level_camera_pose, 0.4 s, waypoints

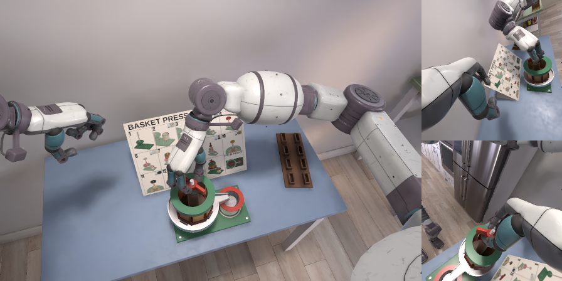R -37 728 347, 11 98 -18, -70 -5 -72, 19, tips 21 36 153, 30 78 155, 6 73 154. L -302 599 382, 2 100 0, -63 1 -78, 23, tips 24 -28 133, 25 -88 135, 8 -54 93. Base. Camera 1018, 2 83 56, 100 -3 0
R491682337511598482430495428019t500500500i500500500m500500500 L424650346502600500437501422023t500500500i500500500m500500500 B500500500

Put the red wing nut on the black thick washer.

R491682337502598479406495466004t502523493i500484495m500493497 L425650346502600500437501422024
